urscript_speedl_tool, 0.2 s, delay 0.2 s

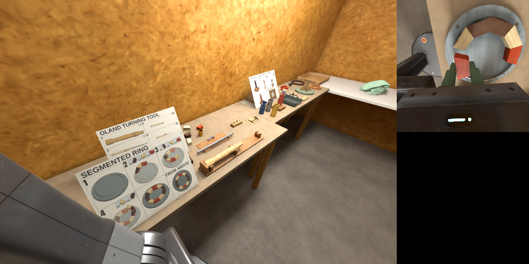R -481 591 141, 0 100 1, -65 -1 76, 27. Base. Camera 689, 0 60 80, 100 0 0

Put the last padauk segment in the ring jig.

speedl(in_tool([0.001, -0.001, 0.004, 0.00, 0.00, 0.00]), a=5)
rq_move(255)
set_base([0.000, 0.000, 0.00])
